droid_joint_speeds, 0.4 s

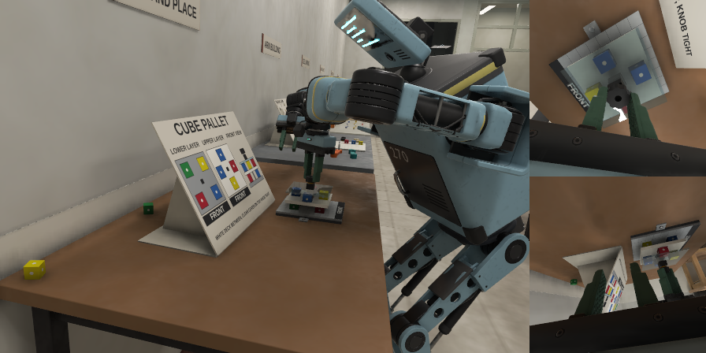R joints 138 88 -103 135 -72 50 -23, 416 -253 145, 31 62 -72, -89 45 0, 34. L joints 133 13 -95 110 97 -84 119, 406 -9 103, 3 0 -100, 39 -92 1, 28. Torso joints 327. Base. Camera 754 980 352, -20 -95 -24, -98 20 5

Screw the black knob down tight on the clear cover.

[-0.02, 0.00, -0.02, 0.00, -0.01, -0.02, -0.01, 0.69, -0.08, 0.00, 0.05, -0.01, -0.06, -0.05, -2.06, 1.00, 0.007, 0.000, 0.000, 0.000]
